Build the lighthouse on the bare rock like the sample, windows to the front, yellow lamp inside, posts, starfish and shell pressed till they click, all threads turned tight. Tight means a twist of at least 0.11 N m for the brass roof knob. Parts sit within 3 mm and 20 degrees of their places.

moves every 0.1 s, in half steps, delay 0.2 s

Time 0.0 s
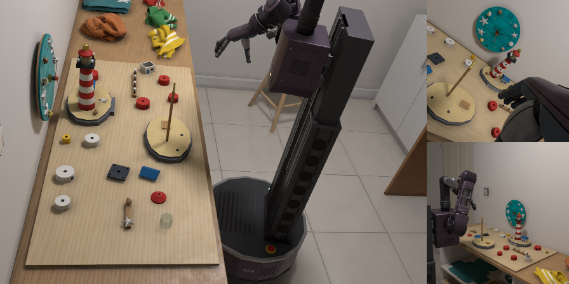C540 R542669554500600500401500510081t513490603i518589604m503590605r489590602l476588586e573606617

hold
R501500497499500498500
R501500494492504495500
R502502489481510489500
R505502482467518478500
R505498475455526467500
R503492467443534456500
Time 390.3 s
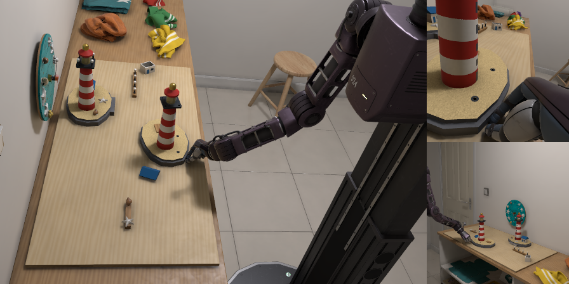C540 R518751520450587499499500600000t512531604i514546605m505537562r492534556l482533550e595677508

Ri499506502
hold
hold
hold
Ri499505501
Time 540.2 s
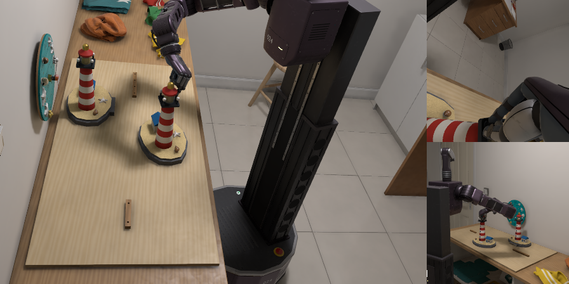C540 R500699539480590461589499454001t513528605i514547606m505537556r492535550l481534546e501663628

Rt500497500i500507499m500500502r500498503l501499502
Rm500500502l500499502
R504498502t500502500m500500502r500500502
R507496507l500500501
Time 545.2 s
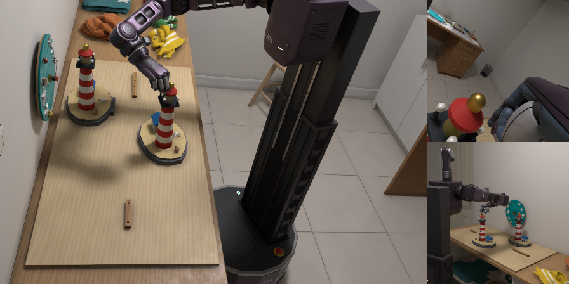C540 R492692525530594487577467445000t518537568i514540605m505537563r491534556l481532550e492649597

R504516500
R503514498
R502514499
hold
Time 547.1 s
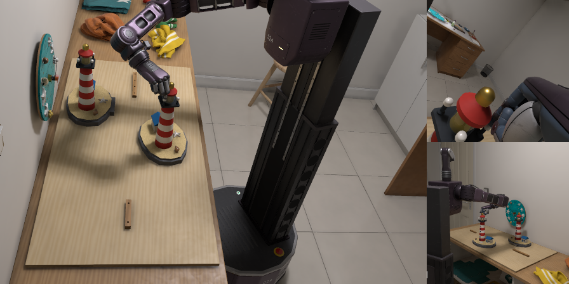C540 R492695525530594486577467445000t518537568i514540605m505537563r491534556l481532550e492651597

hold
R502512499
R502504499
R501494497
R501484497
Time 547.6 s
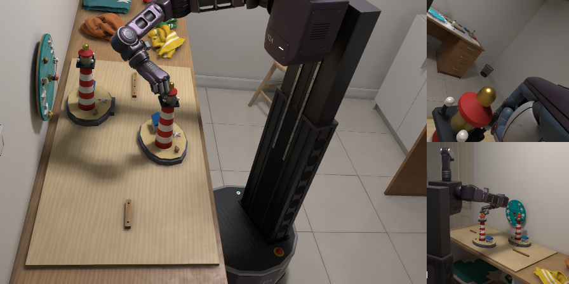C540 R492695526530594486577467445000t518537568i514541605m505537563r491534556l481532550e492651597

R500478496
R500478496
hold
hold
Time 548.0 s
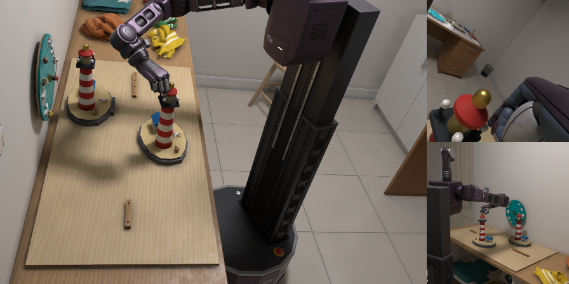C540 R491693525530594486577467445000t518537568i514540605m505537563r491534556l481532550e492650597

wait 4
R504500500
hold
R504500500
hold
hold
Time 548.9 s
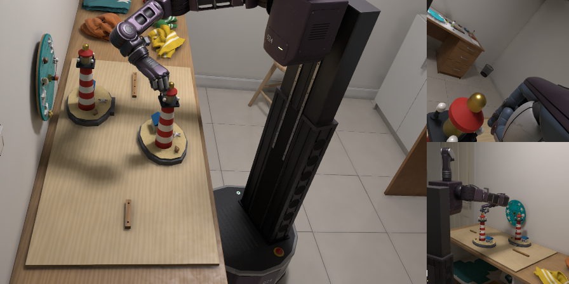C540 R491692525530594486577467445000t518537568i514540605m505537563r491534556l481532550e492649597

R502490503500506500500
R499482510500514500500
R497470521500524500500e495480558
R495464529500534500500
R495472532500540500500
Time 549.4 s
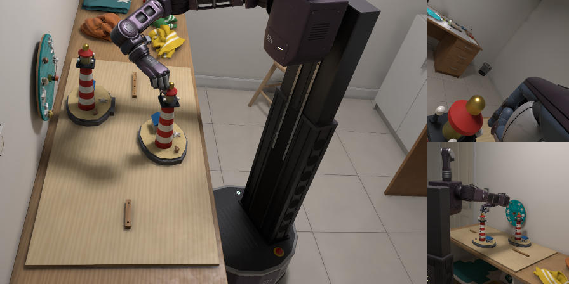C540 R491689526530594485573467440000t518537568i514540605m505537563r491534556l481532550e491648603

R495490532500540500500
R495514532500540500500
R495530529500538500500
R496534524500532500500
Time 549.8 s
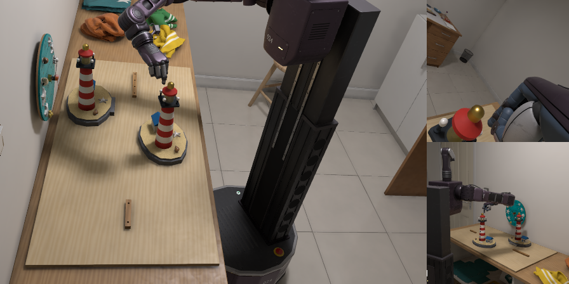C540 R489685533524594478555468423000t518537568i514540605m505537563r491534556l481532550e493646619

R501524516500522500500
R502512506
hold
R502502499
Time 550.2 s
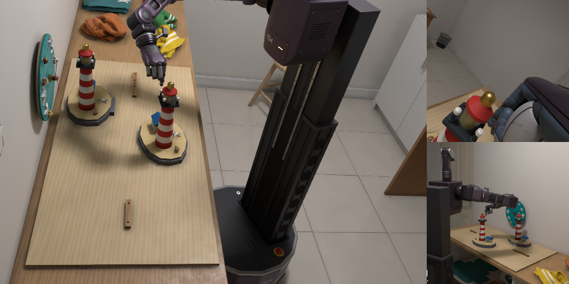C540 R488691537520594473540467414000t518537568i514540605m505537563r491534556l481532550e495647626

hold
hold
R505508497
R507516496e500500500
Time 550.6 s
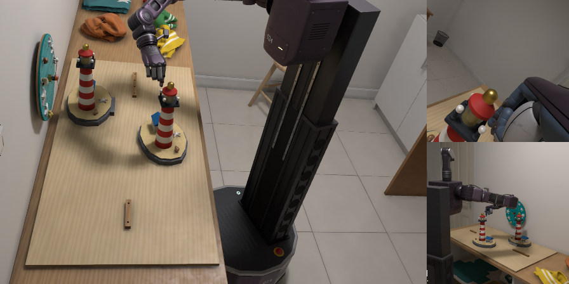C540 R488692537520594473539468414000t518537568i514540605m505537563r491534556l481532550e495648627

R507520496
R503516498
R503516498
R502516499
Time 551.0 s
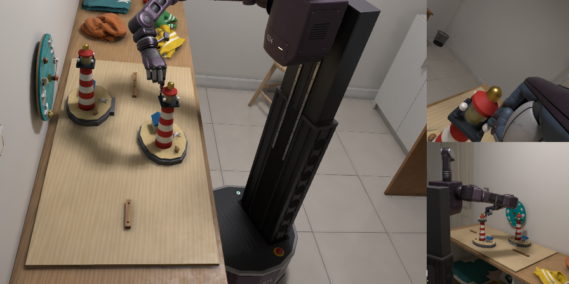C540 R489694537520594473539467414000t518537568i514540605m505537563r491534556l481532550e495648626

hold
hold
hold
hold
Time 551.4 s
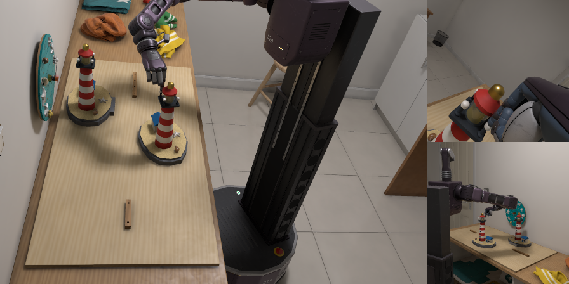C540 R489695536520594473539467414000t518537568i514541605m505537563r491534556l481532550e495649626

hold
hold
hold
hold
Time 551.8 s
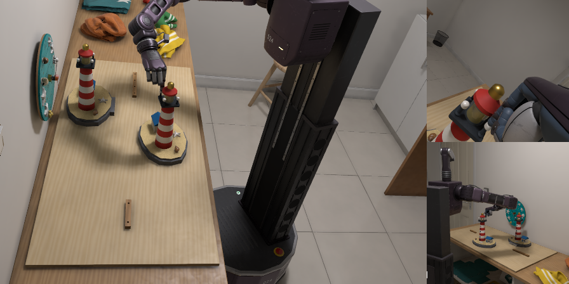C540 R489695536520594473539467414000t518537568i514541605m505537563r491534556l481532550e495649626

hold
hold
hold
hold
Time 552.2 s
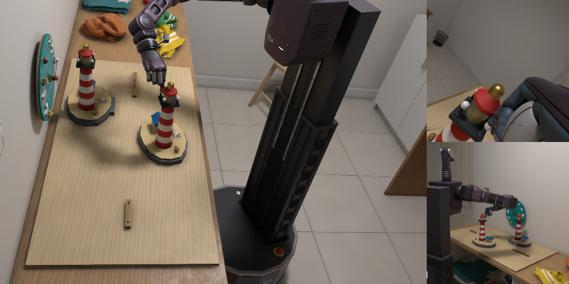C540 R489695536520594473539467414000t518537568i514541605m505537563r491534556l481532550e495649626

R503516501i500498499
R501520502
hold
Ri500499500
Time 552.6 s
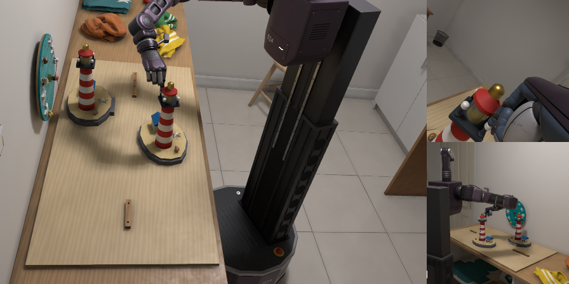C540 R489695536520594472539467414000t518537568i514541605m505537563r491534556l481532550e495649626

Ri500500501
Ri500499500
Ri501497499
R502520499
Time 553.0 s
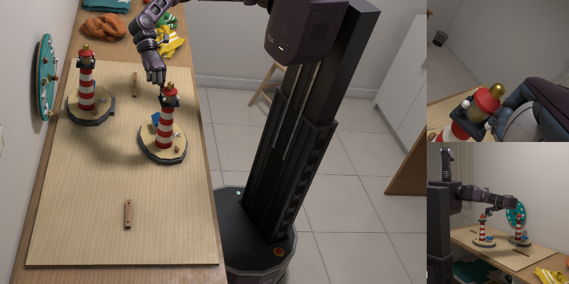C540 R489695537520594472539467414000t518537568i514542605m505537563r491534556l481532550e495649626

R502524499i501496499
R503526501
hold
Ri500497499
hold
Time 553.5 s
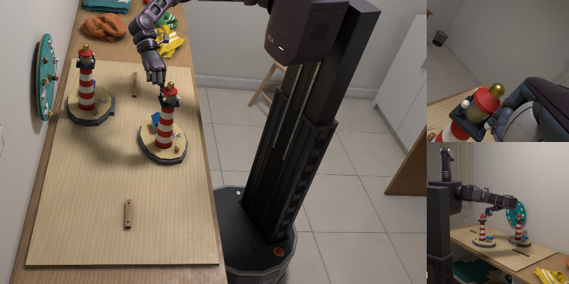C540 R489695536519594472539466414000t518537568i515540605m505537563r491534556l481532550e495649626

hold
R500518500
R500510500
R500498500
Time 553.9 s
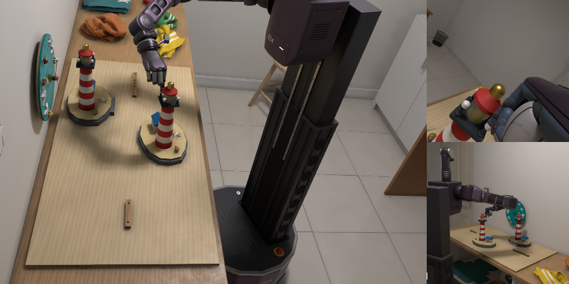C540 R489695536519594472539466414000t518537568i514541605m505537563r491534556l481532550e495649626

R500486500i500497499
R500480500
R500478500i500499500
R501486502i500501500
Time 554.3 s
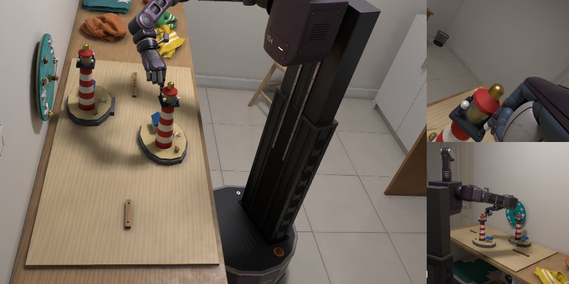C540 R489694537520594473539467414000t518537568i515539604m505537563r491534556l481532550e495649626

hold
R502498499
hold
hold
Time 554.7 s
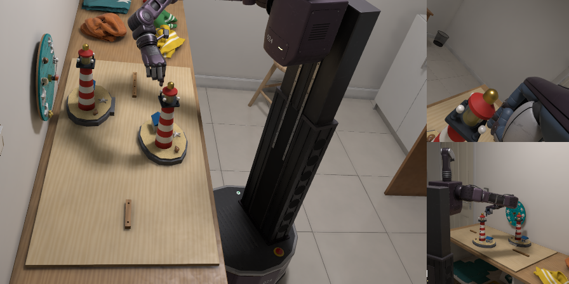C540 R488692537520594473539468414000t518537568i515537604m505537563r491534556l481532550e495647627

hold
R498492497500502500500
R491482494500504500500
R478466488500508500500
R466452484500510500500
R453438478500514500500e489464483
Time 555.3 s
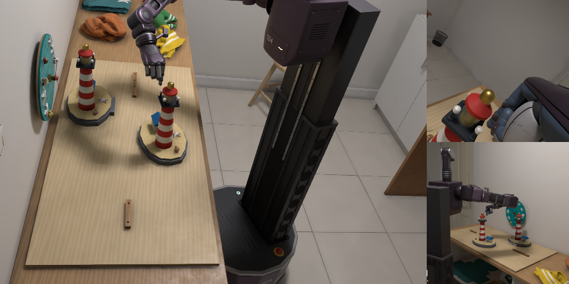C540 R487689536519594473537467413000t518537568i515537604m505537563r491534556l481532550e494646626

R446430475500516500500
R449430476500516500500
R458440479500514500500
R470458486499510503500
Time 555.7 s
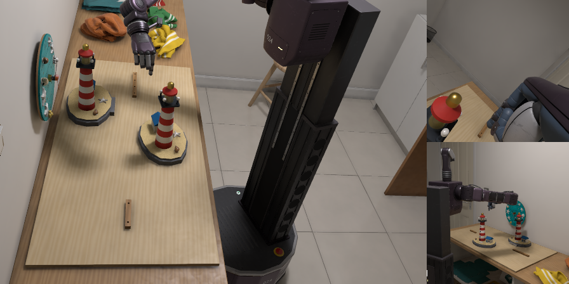C540 R477677532517594471529467410000t518537568i515537604m505537563r491534556l481532550e492639621

R483472492499506503500
R492486495
hold
R503498498500500500500
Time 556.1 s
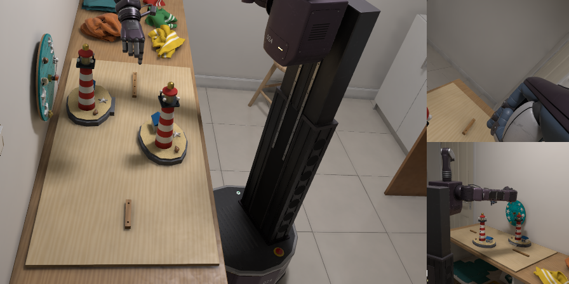C540 R471670530515594470524467409000t518537568i515537604m505537563r491534556l481532550e491637619

hold
hold
B499502498
B497508491
B494518481
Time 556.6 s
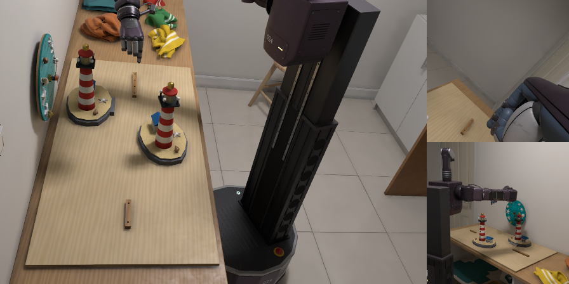C540 R471669530515594470523467408000t518537568i515537604m505537563r491534556l481532550e492637619

B491527472
B488536463
B486543455
B485550447
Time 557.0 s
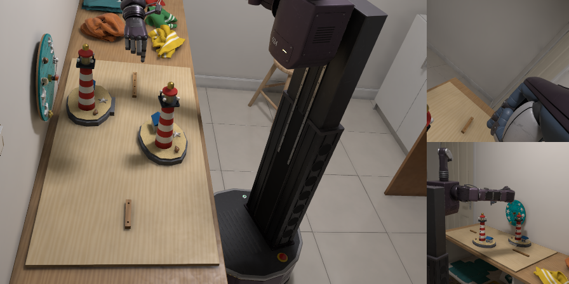C540 R474669532513594469517467407000t518537568i515537604m505537563r491534556l481532550e499636620

B483556441
B482561435
B481564433
B481566431
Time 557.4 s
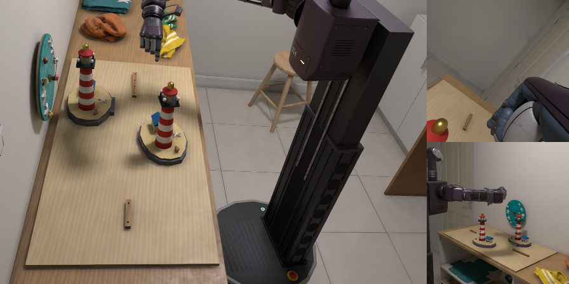C540 R485669536508594467502467406000t518537568i515537604m505537563r491534556l481532550e522636618

B480567430
B481565430
B482563433
B482560436
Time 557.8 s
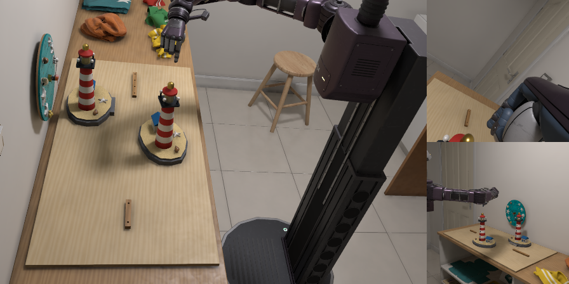C540 R501669538500594467480467408000t518537568i515537604m505537563r491534556l481532550e559637609

B483555442
B485549448
B487541457
B489534464
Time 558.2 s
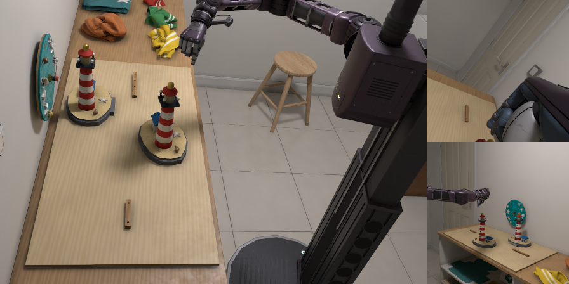C540 R513669537494594467464467413000t518537568i515537604m505537563r491534556l481532550e582637597

B492524474
B495515483
B497507492
hold
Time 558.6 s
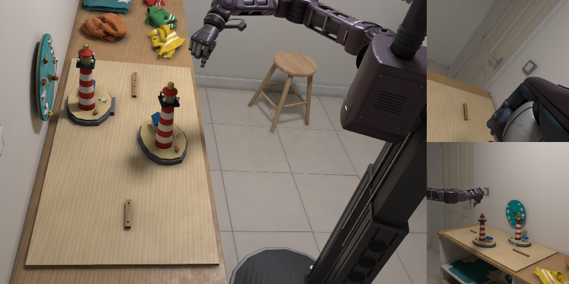C540 R518669536491594468457467416000t518537568i515537604m505537563r491534556l481532550e591637591

hold
hold
hold
hold
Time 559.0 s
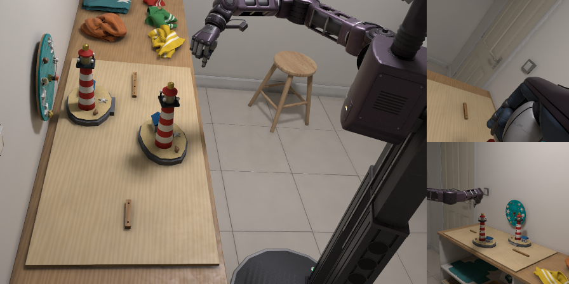C540 R518669537491594468456467416000t518537568i515537604m505537563r491534556l481532550e593637590

R496506498500502500500
R488516500
R476532504500506500500
R464546504500508500500
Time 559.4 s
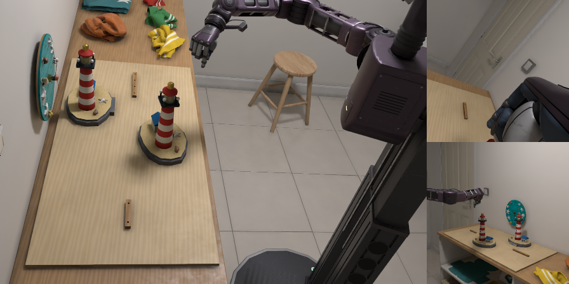C540 R517670537491594468456467417000t518537568i515537604m505537563r491534556l481532550e593637590

R451562505500512500500
R445570507503514501500
R447568506503514501500
R456558505501512502500
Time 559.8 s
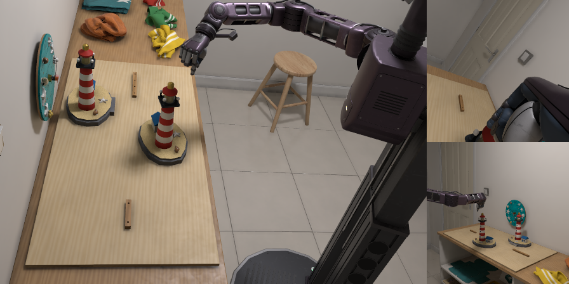C540 R509680539489594468451467419000t518537568i515537604m505537563r491534556l481532550e589642586

R469542503500508500500
R481526503500506500500
R490510499
hold
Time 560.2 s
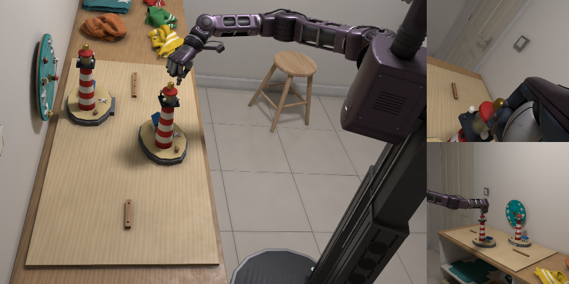C540 R501691540487594469445467423000t518537568i515537604m505537563r491534556l481532550e583648578

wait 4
R502498499
hold
hold
hold
R500506496
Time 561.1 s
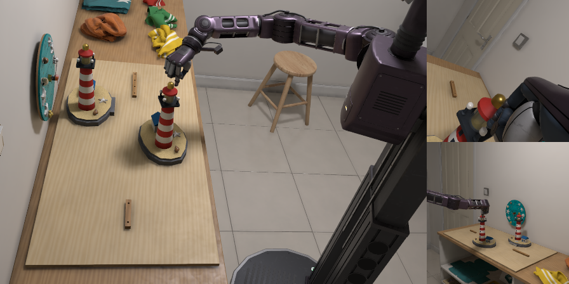C540 R500691540487594469445467423000t518537568i515537604m505537563r491534556l481532550e582649577

R498514497
R498518497
R501518497e497502495
R502514496
R502514496
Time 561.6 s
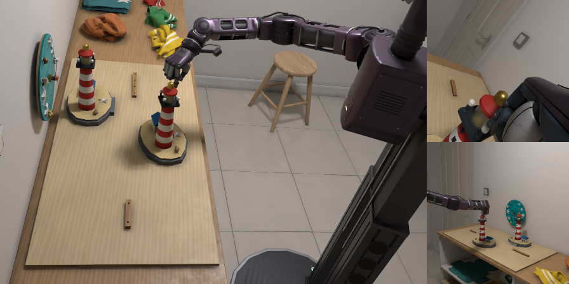C540 R499694540487594469445467423000t518537568i515537604m505537563r491534556l481532550e581650576

R501514497
R501514497502500499500i499502501
Ri499503501
Ri499503501
